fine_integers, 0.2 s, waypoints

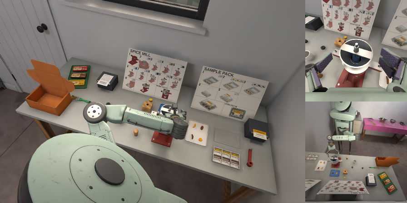R 731 -50 189, 78 27 -57, 34 -94 1, 120. Base. Camera 60 -94 1004, 65 15 -74, 30 -95 7
73075,-5026,18903,-26153,-4620,-13750,11996,0,0,0

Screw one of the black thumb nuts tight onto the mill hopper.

70982,-5398,22303,-26316,-5742,-13591,7994,27,5,0
